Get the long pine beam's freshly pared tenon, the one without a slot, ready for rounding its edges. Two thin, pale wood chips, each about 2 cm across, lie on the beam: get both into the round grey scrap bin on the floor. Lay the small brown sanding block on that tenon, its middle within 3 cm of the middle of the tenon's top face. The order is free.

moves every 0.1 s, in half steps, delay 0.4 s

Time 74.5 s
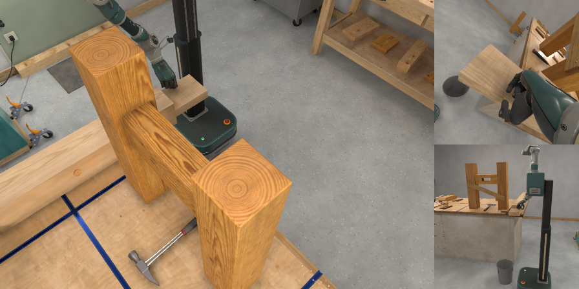C556 R445804541504600494564493424010t517529607i518564608m507543574r490540565l478539559e389686548

R502506506468500474500
R501506504467500473500
R501506504467500473500
R501506504469500476500
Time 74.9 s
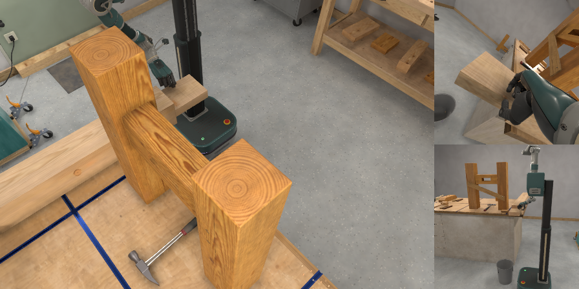C556 R445805541523594473560465428009t517530607i518564608m506543574r490540566l478539560e388697548

R501504504481500485500
hold
hold
R503500500500500500500
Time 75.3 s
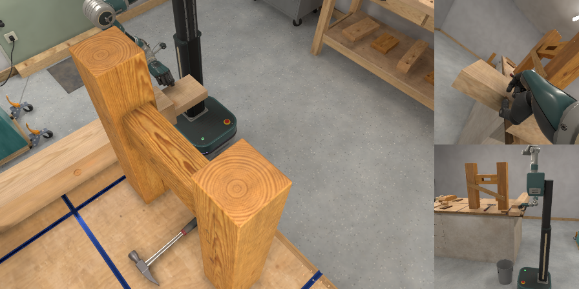C556 R446805541539580454551439439009t517530607i518564608m506543574r490540566l478539560e388711548

hold
hold
R501504502
R501506502
R501508502
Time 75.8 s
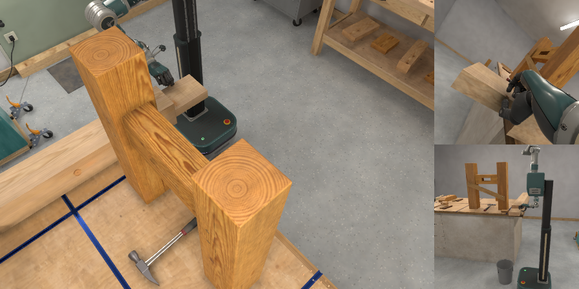C556 R446805541541577451549436441009t517530607i518564608m506543574r490540566l478539560e388714549

R501508502
R501508502
R501500502
Ri499499500
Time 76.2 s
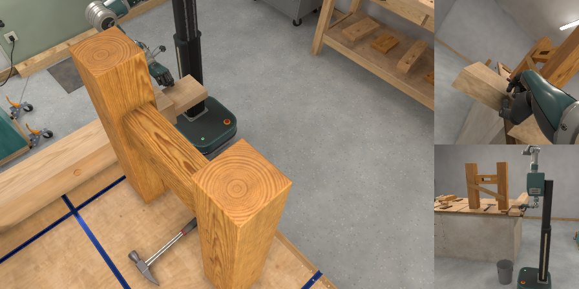C556 R446806541541577451549436441009t517530607i518564608m506543574r490540566l478539560e388715549

hold
hold
hold
hold
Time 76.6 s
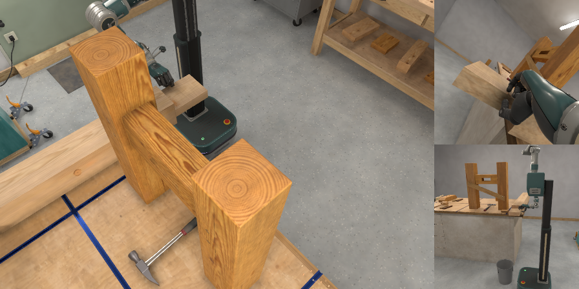C556 R445807541541577451549436441009t517530607i518565608m506543574r490540566l478539560e388715549

R501498502
R502492503
R502484503
R502484503
R501488502
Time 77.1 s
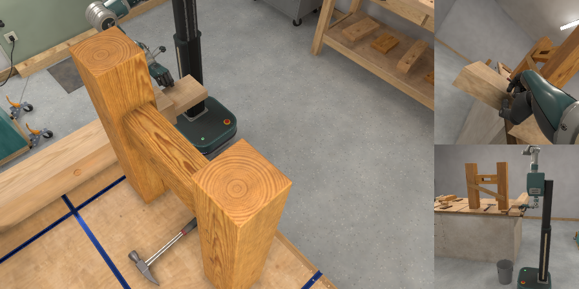C556 R446807541541577451549436441009t517530607i518564608m506543574r490540566l478539560e388715549

R501494502
hold
hold
hold
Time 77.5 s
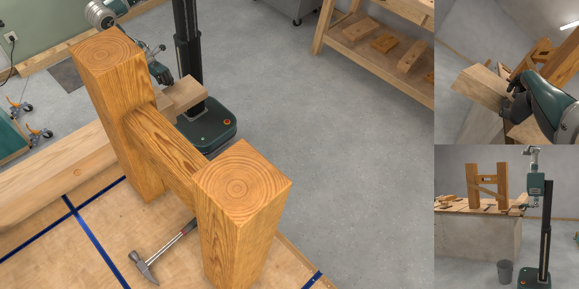C556 R446804541541577451549436441009t517530607i518564608m506543574r490540566l478539560e388713549

hold
hold
R502500503
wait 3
R503500500
R504500499
hold
R506498498
R505498496
R505500496
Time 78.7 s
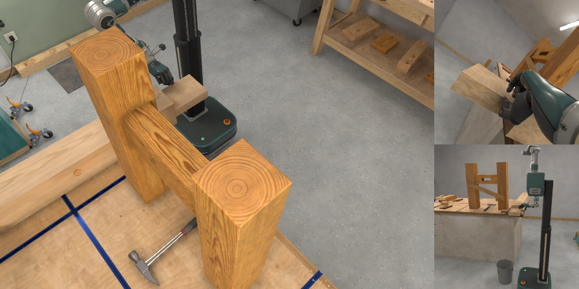C556 R446804541541577451549436441009t517530607i518564608m506543574r490540566l478539560e388713549

R501500502
hold
hold
hold
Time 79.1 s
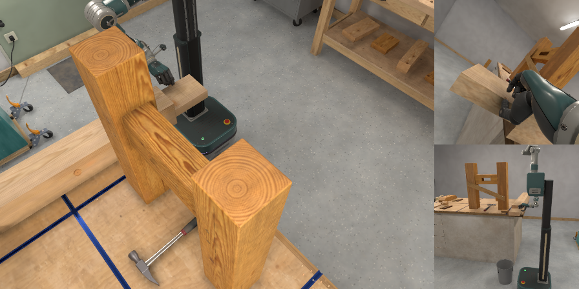C556 R446804541541577451549436441009t517530607i518564608m506543574r490540566l478539560e388712548

hold
hold
hold
R502500499
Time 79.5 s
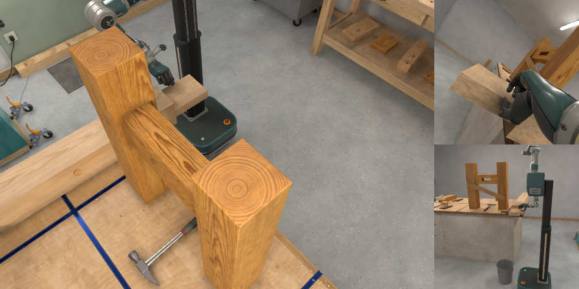C556 R446804541541577451549436441009t517530607i518564608m506543574r490540566l478539560e388713548

R502500496
R504498495
R501500502
R501500502
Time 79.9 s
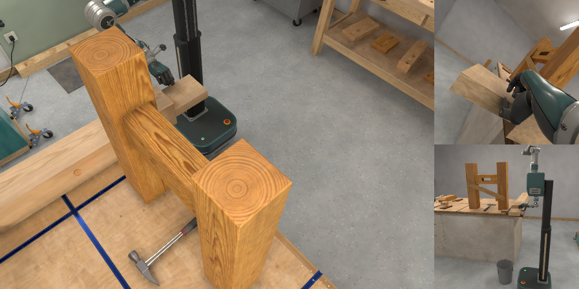C556 R446804541541577451549436441009t517530607i518564608m506543574r490540566l478539560e388713548

Rt500501499
hold
hold
hold
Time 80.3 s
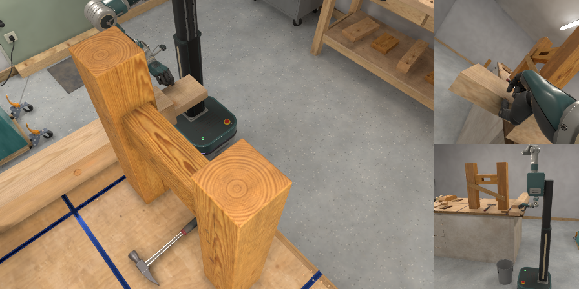C556 R446804541541577451549436441010t517529607i518564608m506543574r490540566l478539560e388713548

R501496502
R500492500
R502492499
R504492499
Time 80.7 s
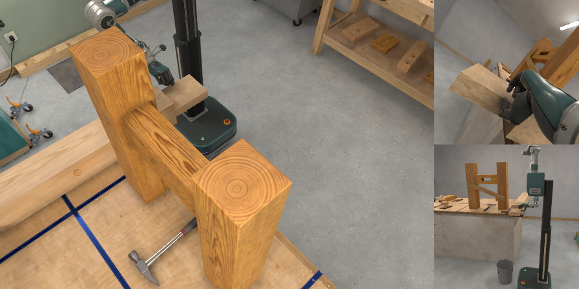C556 R446804540541577451549436441009t517530606i518564608m506543574r490540566l478539560e388713548

R506492498
R506492498
R505494496
R506494495
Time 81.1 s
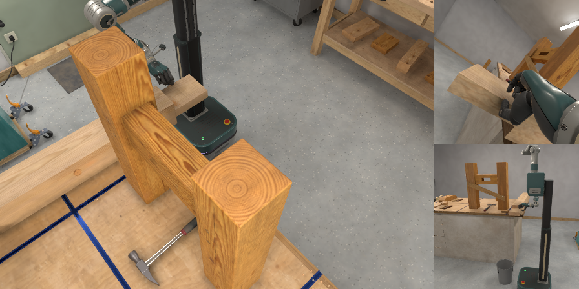C556 R446803540541577451549436441010t517529606i518564608m506543574r490540566l478539560e388711548

R506496495
R506496495
R506492495
R506490498501500502500
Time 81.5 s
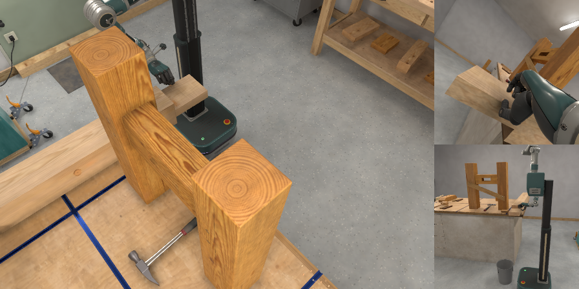C556 R447802539541577451549436441009t517530606i518564608m506543574r490540566l478539560e388710548

R503492500509500508500
R498496501517500515500
R498498501524500522500
R498500501528500524500
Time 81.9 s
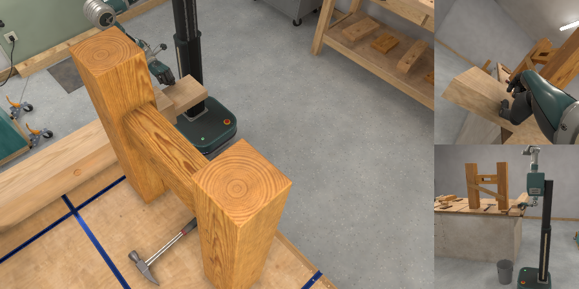C556 R448800538541577451549436441009t517530606i518564608m506543574r490540566l478539560e388708548

R498498501529500525500
R497500502529500525500
R497500502531500524500
R497500502531500524500
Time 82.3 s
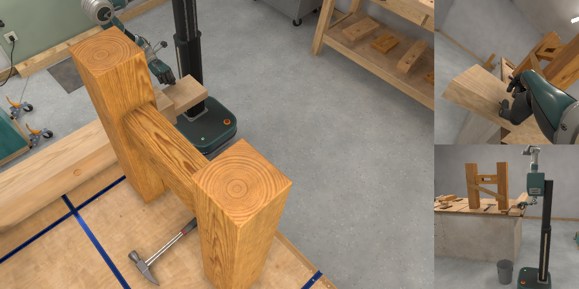C556 R447800538532586461555450434009t517530606i518564608m506543574r490540566l478539560e388699547

R497500502529500525500
R500500503529500525500
R500500503526500521500
R501500502519500515500
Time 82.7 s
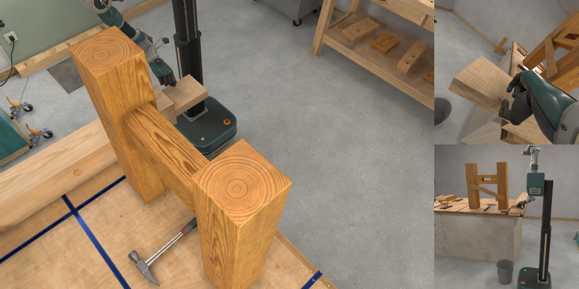C556 R446801539516597481562475426009t517530606i518564608m506543574r490540566l478539560e389687548

R501500502512500509500
hold
hold
hold
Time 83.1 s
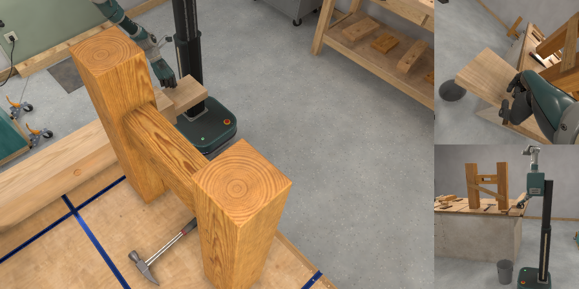C556 R445801540501600499564499423009t517530606i518564608m506543574r490540566l478539560e391681548

hold
R503502500497496500500
R507504500495488496500
R509504498494480495500
R512504499492478493500
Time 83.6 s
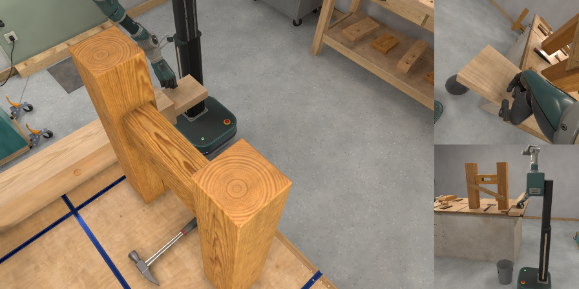C556 R445801540498600503564503424009t517530606i518564608m506543574r490540566l478539560e391681548

R510504500495482494500
R506508501498490497500
R502508503
R502510503
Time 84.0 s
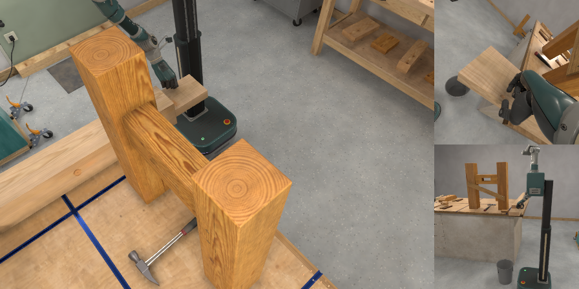C556 R446802540500600499571499430009t517530606i518564608m506543574r490540566l478539560e390682548

R501510502
R501510502
R501508502
R502508503
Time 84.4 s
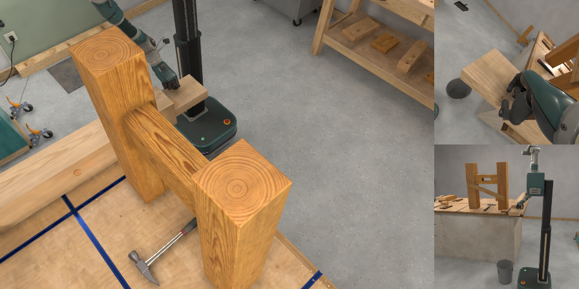C556 R447804539503600498576497435009t517530606i518564608m506543574r490540566l478539560e390684548

R502498503t500500501
Ri500500501
hold
hold
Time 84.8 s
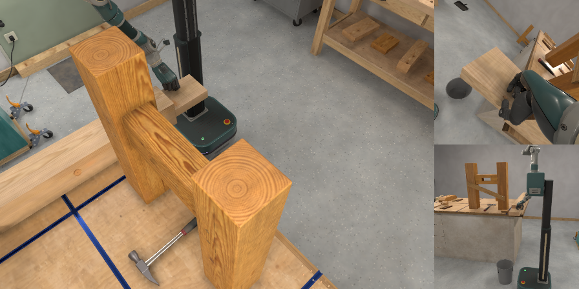C556 R446805539503600498575497434009t517530606i518564607m506543574r490540566l478539560e389685548

hold
hold
Rt500505500i500495500
R502502503
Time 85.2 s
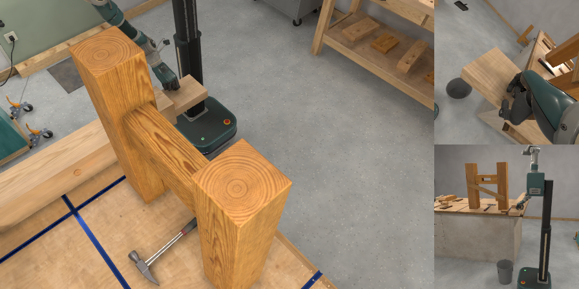C556 R446805539503600498575497434009t517530607i518564608m506543574r490540566l478539560e390685548

Ri500495500
R501502504i501495500
R499502506t500501500i500495500
Rt500501500i500495500
R501504504t500502500i500495500
Rt500502500i500495500
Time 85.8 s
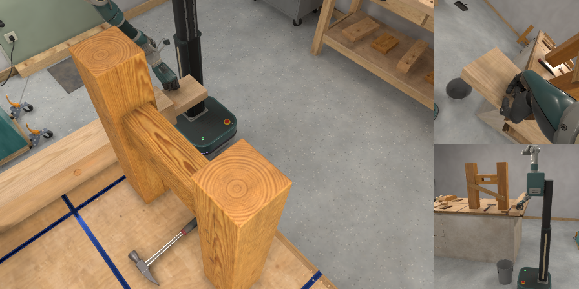C556 R447805539503600498575497434002t517535606i518559608m506543574r490540566l478539560e390685548

R501502504t500501500
Ri500499499m500501499r500500499l501500499
Rt501500499m500500498r500500497l501500498
Rm500500497l501500497
